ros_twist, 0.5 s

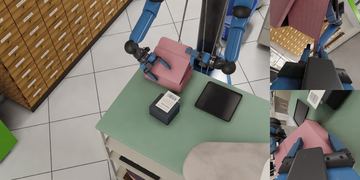R 560 -13 912, -9 77 -64, 60 -47 -65, 90. L 420 71 992, -1 -100 0, 55 0 84, 32. Base. Camera 1505 512 2324, -45 -35 -82, -52 85 -7

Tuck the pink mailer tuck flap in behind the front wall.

right_twist: {linear: {x: 0.000, y: 0.000, z: 0.000}, angular: {x: 0.00, y: 0.00, z: 0.00}}
right_gripper: {position: 0.090}
left_twist: {linear: {x: 0.000, y: 0.000, z: 0.000}, angular: {x: 0.00, y: 0.00, z: 0.00}}
left_gripper: {position: 0.000}
cmd_vel: {linear: {x: 0.000, y: 0.000}, angular: {z: 0.000}}
